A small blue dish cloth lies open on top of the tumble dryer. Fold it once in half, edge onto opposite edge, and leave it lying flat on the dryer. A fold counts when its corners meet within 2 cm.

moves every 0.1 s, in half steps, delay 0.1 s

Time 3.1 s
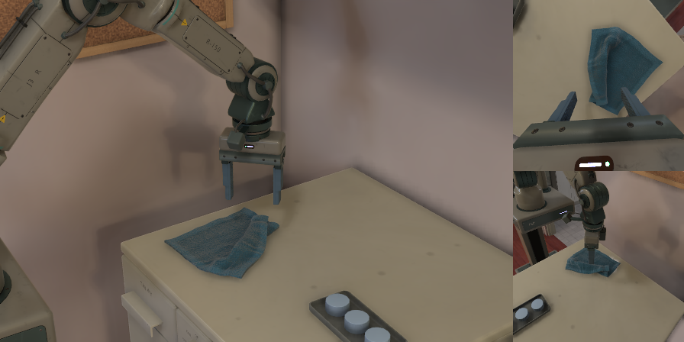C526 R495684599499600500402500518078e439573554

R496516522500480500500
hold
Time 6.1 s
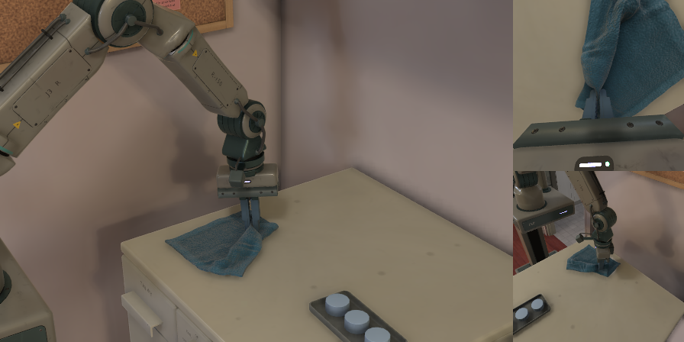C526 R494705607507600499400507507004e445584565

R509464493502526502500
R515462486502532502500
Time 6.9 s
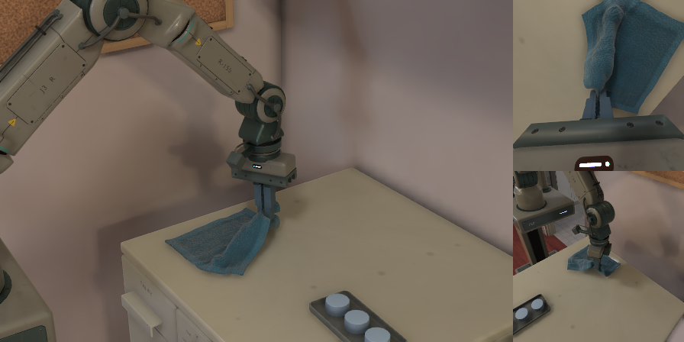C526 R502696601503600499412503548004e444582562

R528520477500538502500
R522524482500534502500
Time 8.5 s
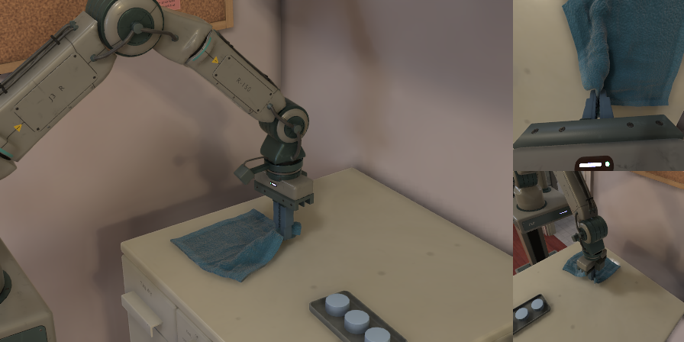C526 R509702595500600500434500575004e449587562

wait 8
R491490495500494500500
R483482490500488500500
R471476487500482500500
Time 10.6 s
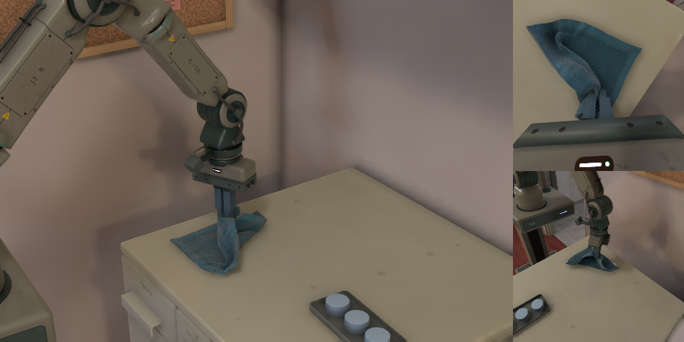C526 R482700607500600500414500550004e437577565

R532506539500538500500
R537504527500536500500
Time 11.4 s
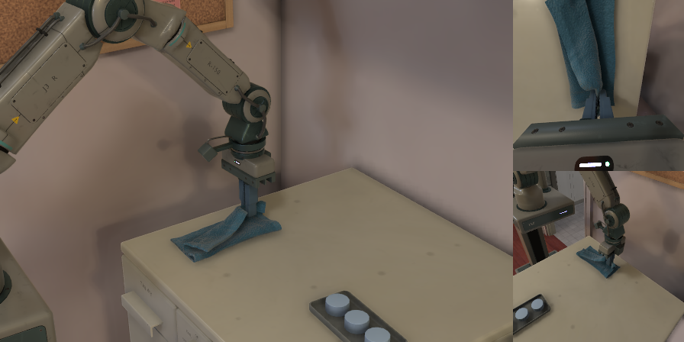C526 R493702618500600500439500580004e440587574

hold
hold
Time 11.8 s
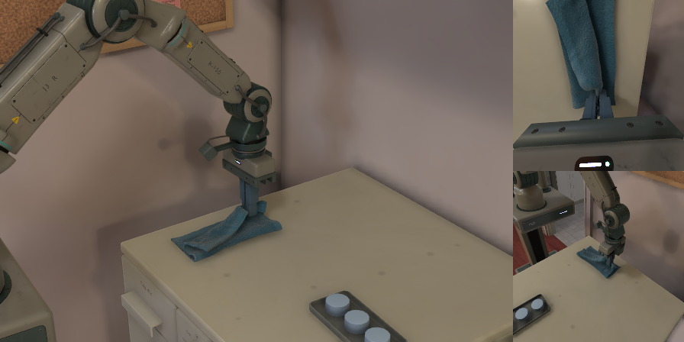C526 R493702617500600500440500580004e440587574

R502520498
R502518498
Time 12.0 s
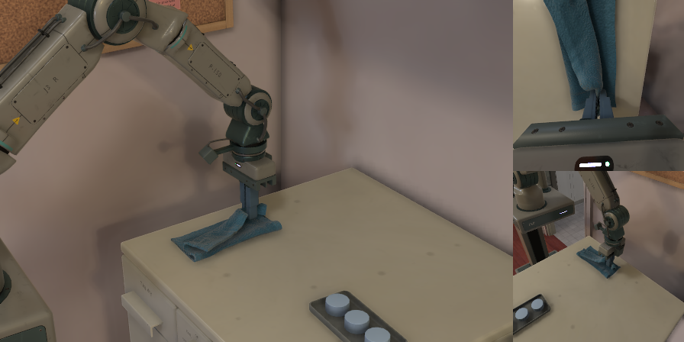C526 R493704617500600500440500580004e441587575

R500512498
hold
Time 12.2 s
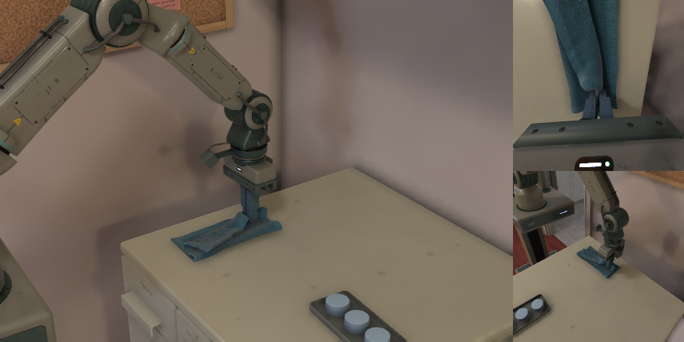C526 R493705617500600500440500580004e442588575

hold
hold
R495500507500500500510
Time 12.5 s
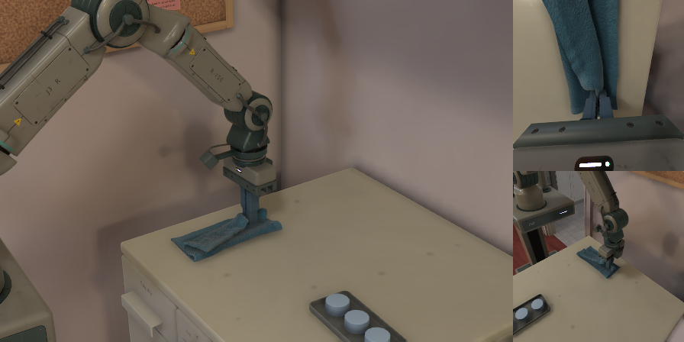C526 R493706617500600500440500580004e442589575

R487500513
R480500520
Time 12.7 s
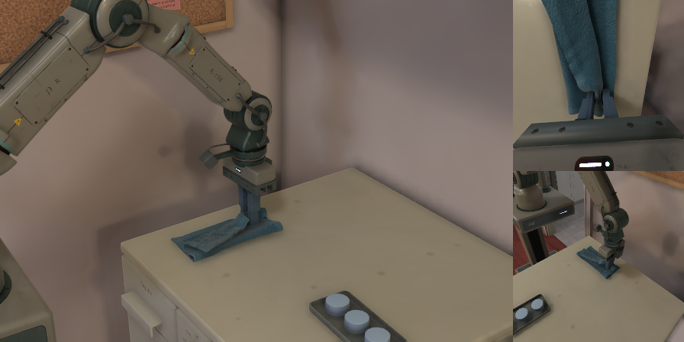C526 R492706618500600500440500580014e442589575

R476500524
R474500527
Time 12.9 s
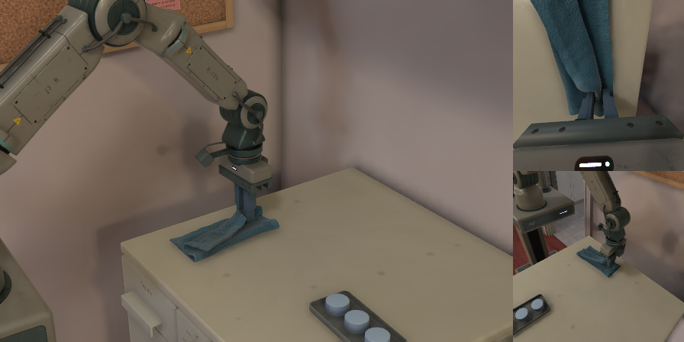C526 R490706620500600500440500580014e441589576

R474496527
R472478519
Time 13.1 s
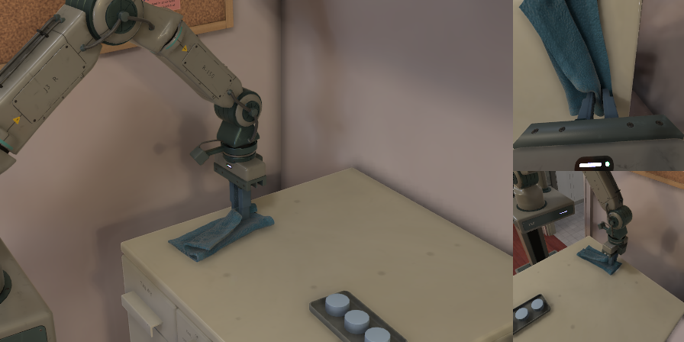C526 R488706623500600500440500580014e439588578

R471458507
R474440476
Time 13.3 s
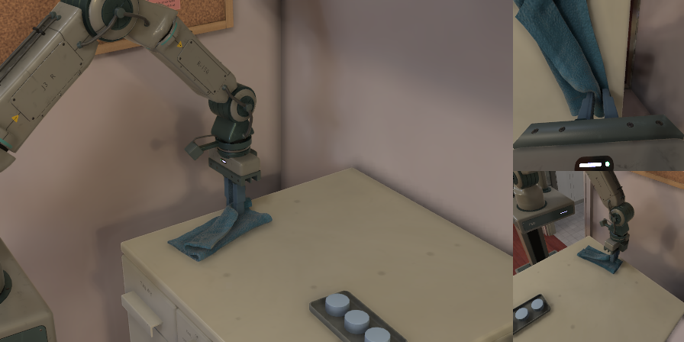C526 R485703624500600500440500580014e437587579

R483434445
R492444416
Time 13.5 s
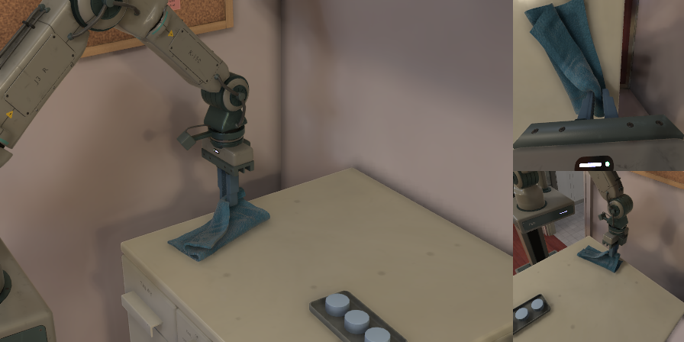C526 R482697622500600500440500580014e434583577

R495462406
R497482412
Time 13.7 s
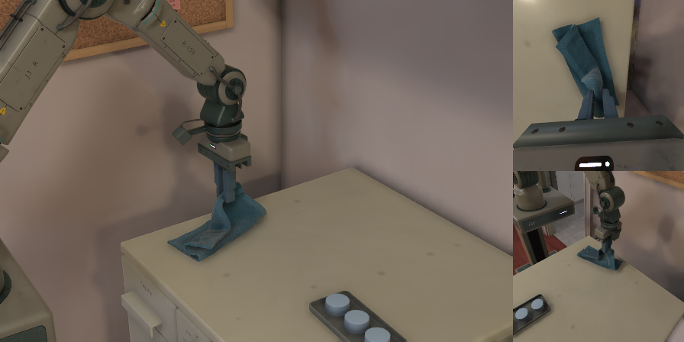C526 R481691613500600500440500580014e431576571

R499494428
R500500456
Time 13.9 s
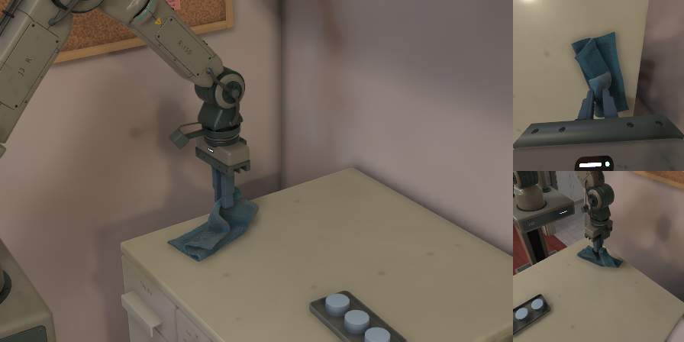C526 R481690604500600500440500580014e430572565

hold
hold
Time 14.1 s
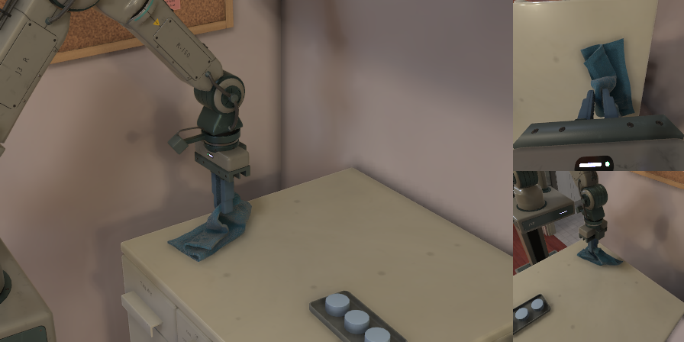C526 R481690600500600500440500580014e430570562

hold
hold
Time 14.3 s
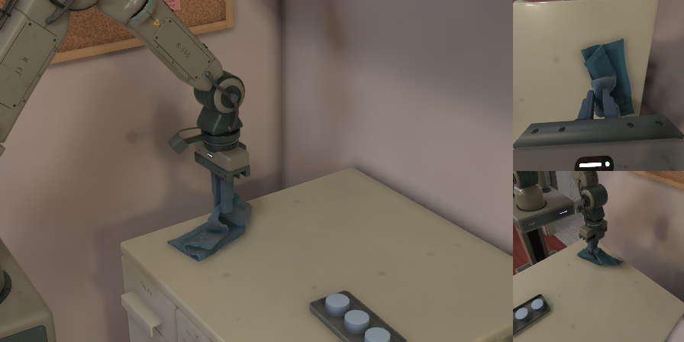C526 R481690600500600500440500580014e430570562

hold
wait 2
R513500511
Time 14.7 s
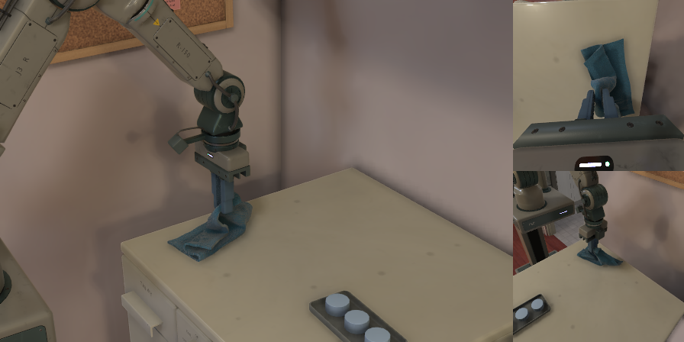C526 R481690600500600500440500580014e430570562

R528502523500496500500
R544506538500492500500
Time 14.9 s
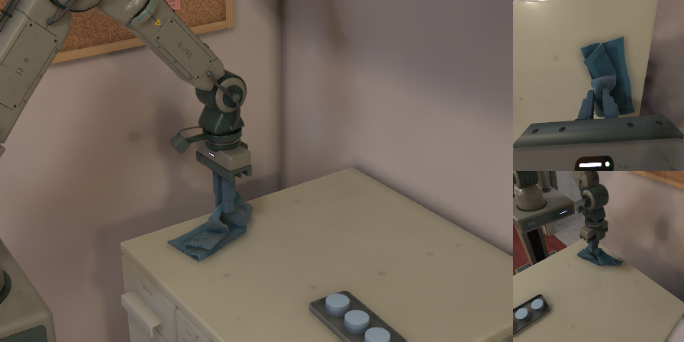C526 R483690602500600500440500580014e430571563

R549512547500490500500
R544522556500488500500
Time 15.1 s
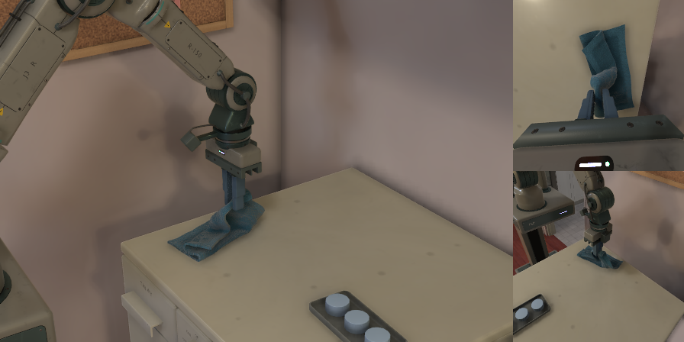C526 R487691606500600500437500578014e433574565

R530534561500486500500
R509544555500484500500
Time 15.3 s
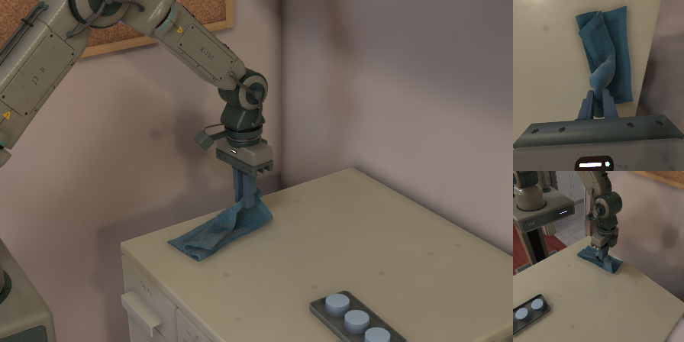C526 R492693611499600500434500575014e437579568

R490546545500486498500
R481540530502490498500
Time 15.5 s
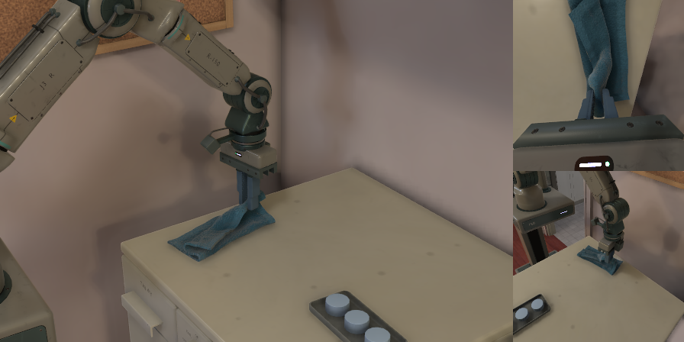C526 R492698617499600499430500571014e439584572

R482530520502492500500
R489518507
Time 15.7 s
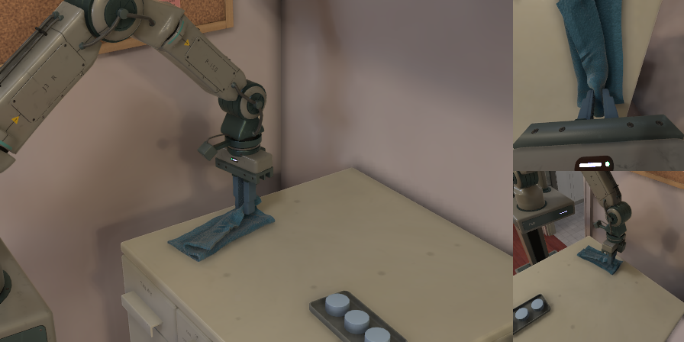C526 R490702620500600500427500569014e440586574

hold
hold
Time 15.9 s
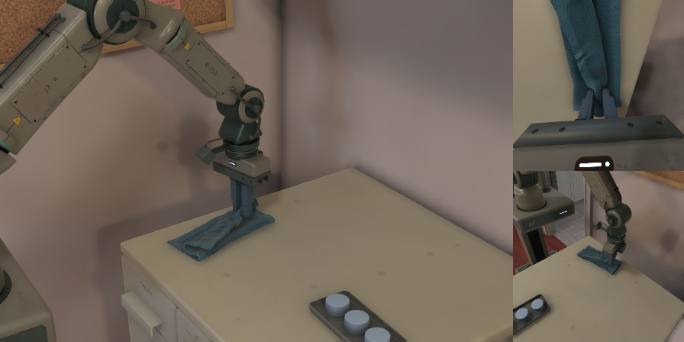C526 R489703620500600500426500568014e440587575

hold
hold
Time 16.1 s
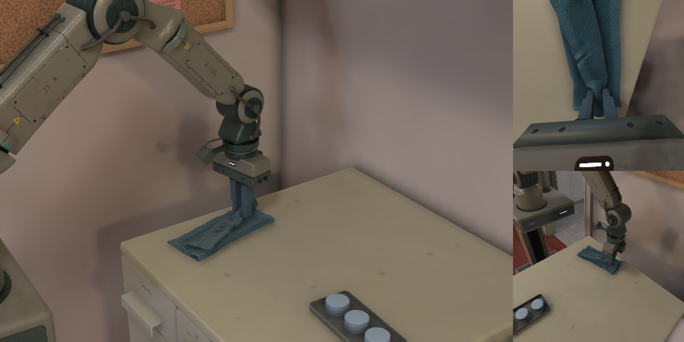C526 R489703620500600500426500568014e440587575

R500500500500500500540
R500498500500500500540
R500498500500500500540
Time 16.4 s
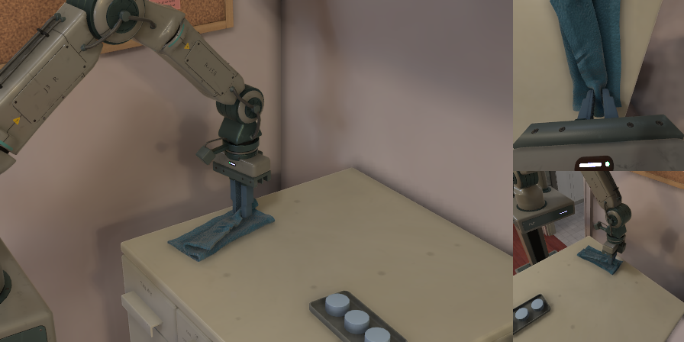C526 R489703620500600500426500568017e440587575

R500498500500500500540
R500500500500500500540
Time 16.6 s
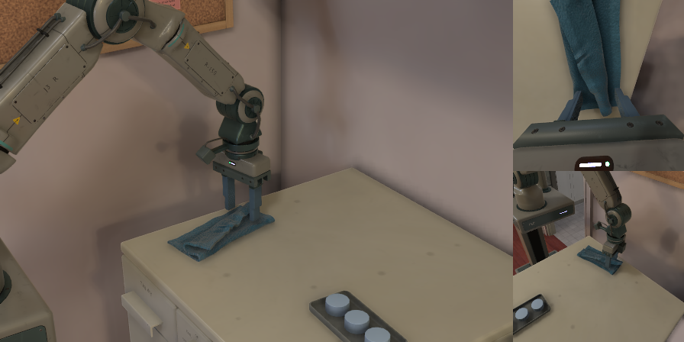C526 R489703620500600500426500568057e440587575

R500500500500500500514
hold
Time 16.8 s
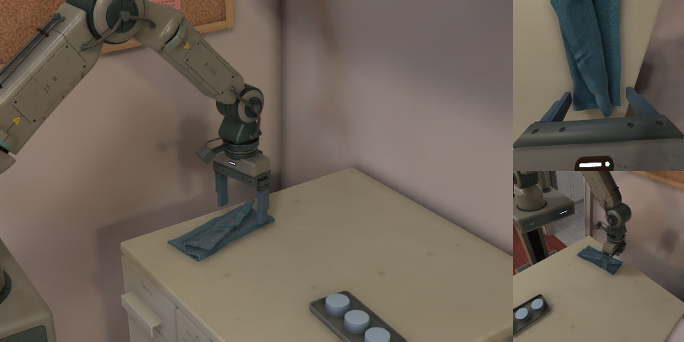C526 R489703620500600500426500568097e440587575

hold
R500498500
R500496500
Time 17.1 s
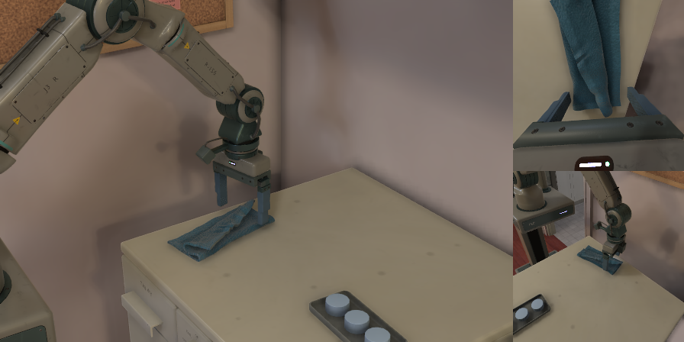C526 R489703620500600500426500568101e440587575

R500488500
R500478500
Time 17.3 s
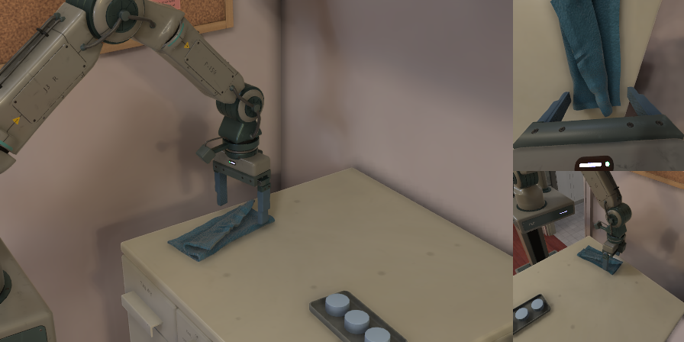C526 R489703620500600500426500568101e440587575

R500470500500492500500
R500468498500480500500
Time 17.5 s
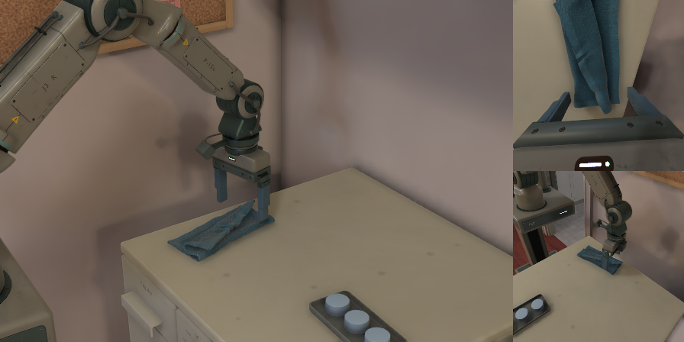C526 R489700620500600500426500568101e439586574

R501470494500468500500
R501470490500462500500
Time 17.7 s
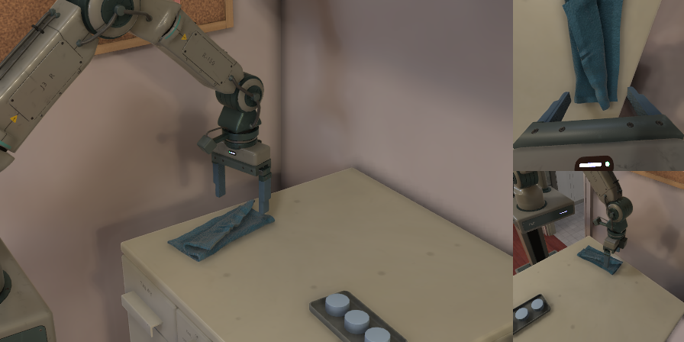C526 R489697620500600500421500561101e439584573

R501472488500458500500
R501476486500458500500
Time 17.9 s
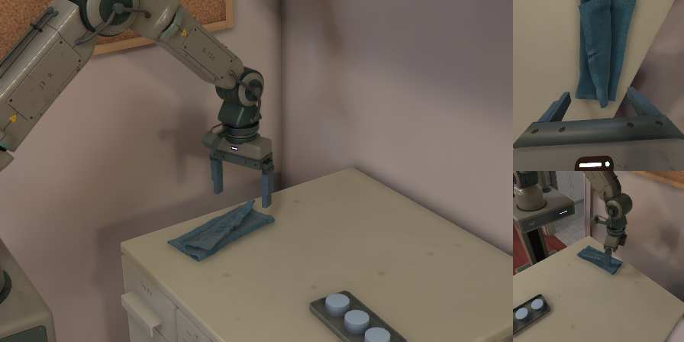C526 R489694619500600500413500549101e439582571

R502480482500458500500
R502484478500460500500
